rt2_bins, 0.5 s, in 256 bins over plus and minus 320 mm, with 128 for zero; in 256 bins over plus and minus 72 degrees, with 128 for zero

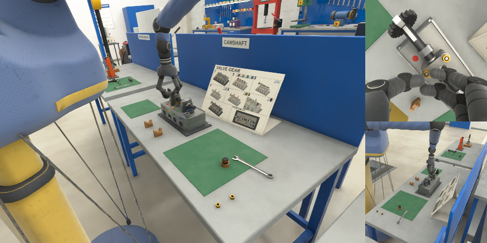R 626 -82 151, 0 0 -100, 30 -96 0, 0, tips 0 -13 160, 15 15 162, -15 -1 154. Camera -251 -681 539, 75 46 -47, 48 -87 -10

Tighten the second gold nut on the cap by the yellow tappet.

0 128 131 128 129 128 36 254 128 129 128 128 127 128 128 127 128
